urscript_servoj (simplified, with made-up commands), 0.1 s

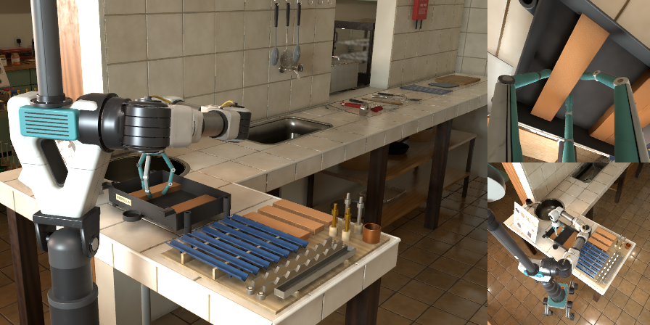R joints 79 22 -85 77 -100 89 -5, 560 -6 54, -1 0 -100, -49 -87 1, 61, tips 0 -46 199, 27 17 198, -27 16 198. Torso joints 464. Base. Camera -1114 -669 743, 93 20 -31, 21 -98 2
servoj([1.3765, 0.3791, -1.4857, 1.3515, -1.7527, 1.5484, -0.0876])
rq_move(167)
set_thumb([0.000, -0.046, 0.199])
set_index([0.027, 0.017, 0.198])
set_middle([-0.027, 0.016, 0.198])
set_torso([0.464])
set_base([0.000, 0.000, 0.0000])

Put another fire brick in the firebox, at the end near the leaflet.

servoj([1.3750, 0.3446, -1.4856, 1.3119, -1.7599, 1.5374, -0.0929])
rq_move(189)
set_thumb([0.000, -0.028, 0.197])
set_index([0.030, 0.007, 0.197])
set_middle([-0.031, 0.007, 0.197])
set_base([0.000, 0.000, 0.0002])
